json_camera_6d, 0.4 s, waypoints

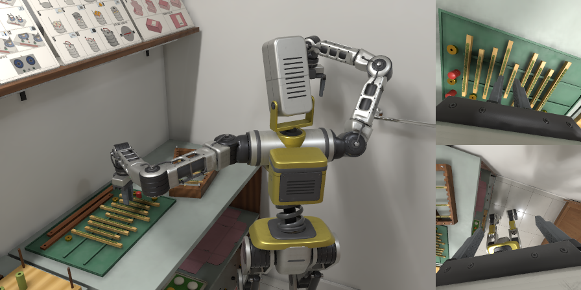R 376 -215 1702, 1 91 42, 100 -4 6, 110. L -349 213 1572, 1 91 42, -34 40 -85, 21. Base. Camera 960, -1 -91 -42
{"right": {"position": [0.376, -0.215, 1.702], "rotation": [-0.073, -0.420, 0.905, 0.997, -0.039, 0.063], "gripper": 0.110}, "left": {"position": [-0.349, 0.213, 1.572], "rotation": [0.941, 0.134, -0.312, -0.339, 0.403, -0.850], "gripper": 0.021}, "base": [0.000, 0.000, 0.000]}

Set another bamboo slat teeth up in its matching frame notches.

{"right": {"position": [0.375, -0.215, 1.702], "rotation": [-0.074, -0.420, 0.905, 0.997, -0.039, 0.063], "gripper": 0.110}, "left": {"position": [-0.423, 0.268, 1.501], "rotation": [0.919, 0.160, -0.360, -0.394, 0.392, -0.831], "gripper": 0.021}, "base": [0.000, 0.000, 0.000]}
